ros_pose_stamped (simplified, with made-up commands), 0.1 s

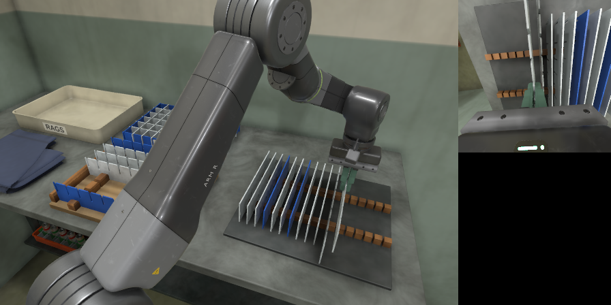R 599 -308 112, 0 0 -100, 5 100 0, 2. Base. Camera -76 -238 630, 78 29 -56, 35 -94 0
pose: {position: {x: 0.5988, y: -0.3084, z: 0.1121}, orientation: {x: 0.023, y: 1.000, z: 0.000, w: 0.000}}
gripper: {position: 0.0023}
base: {forward: 0.0000, left: 0.0000, turn_left: 0.000}

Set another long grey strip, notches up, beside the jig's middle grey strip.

pose: {position: {x: 0.5938, y: -0.2900, z: 0.1521}, orientation: {x: 0.018, y: 1.000, z: 0.001, w: 0.000}}
gripper: {position: 0.0004}
base: {forward: -0.0001, left: 0.0001, turn_left: 0.000}
